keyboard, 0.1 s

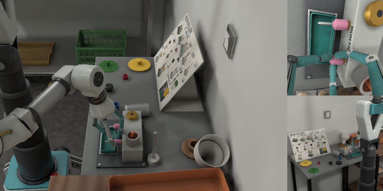R -71 880 795, 26 97 1, 90 -24 -37, 15, tips 0 -14 197, 12 -2 197, -16 3 198. Camera 897, 2 64 77, 100 -3 0

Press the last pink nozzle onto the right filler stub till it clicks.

> z2 thumb 0 -1 0 index -1 -2 -1 middle 0 -3 -1
